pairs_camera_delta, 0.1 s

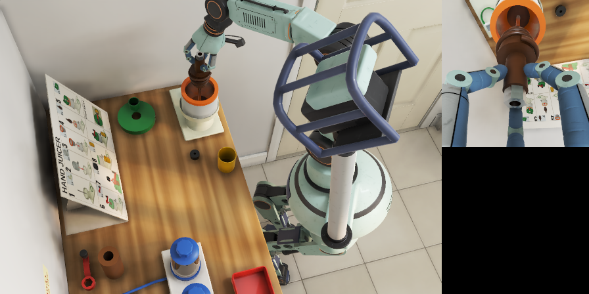R -62 -256 1589, -28 45 85, -50 69 -53, 23, tips 0 -19 145, 18 10 146, -16 10 146. Base. Camera 1570, 4 -51 -86

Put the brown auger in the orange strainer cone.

position x=-1 y=+18 z=+30 rotation rx=+0.1 ry=+0.0 rz=+0.1 grip=-14 thumb thumb_x=+0 thumb_y=+20 thumb_z=-11 index index_x=-27 index_y=-17 index_z=-19 middle middle_x=+27 middle_y=-14 middle_z=-17
